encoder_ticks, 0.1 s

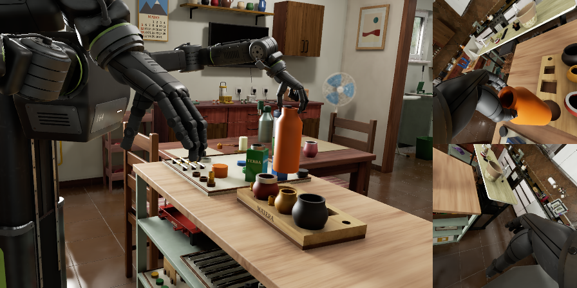R joints 67 113 -51 132 87 -66 37, 361 -420 318, 0 0 -100, 98 -18 0, 81, tips 13 -10 103, 18 89 104, 3 90 105, -11 90 102, -24 88 86. L joints 103 65 -94 99 81 -63 26, 574 305 290, 0 1 -100, -98 20 0, 43, tips 12 -12 104, 20 -67 105, 5 -68 105, -8 -36 47, -18 -35 42. Torso joints 798. Base. Camera 479 -873 426, -11 97 -21, 99 12 4
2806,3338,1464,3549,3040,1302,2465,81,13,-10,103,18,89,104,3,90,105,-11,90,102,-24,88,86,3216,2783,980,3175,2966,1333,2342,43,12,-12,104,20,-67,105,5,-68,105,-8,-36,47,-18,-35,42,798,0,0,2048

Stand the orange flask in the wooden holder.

2808,3340,1463,3550,3041,1302,2464,81,13,-10,103,18,89,104,3,90,105,-11,90,102,-24,88,86,3178,2758,962,3210,2912,1373,2413,28,15,-42,96,18,-51,103,5,-52,101,-8,-36,47,-18,-35,42,798,0,0,2048
